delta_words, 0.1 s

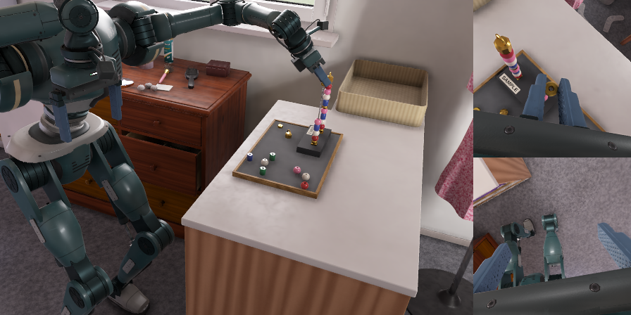R -259 384 734, 0 100 0, -57 0 -82, 110. L 279 438 1175, 63 76 12, 20 -1 -98, 16. Base. Camera 685, 3 52 85, 100 -5 0

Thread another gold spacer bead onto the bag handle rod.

R right 0 L right 1 down 4 tipaway 0 close 16 B500500500
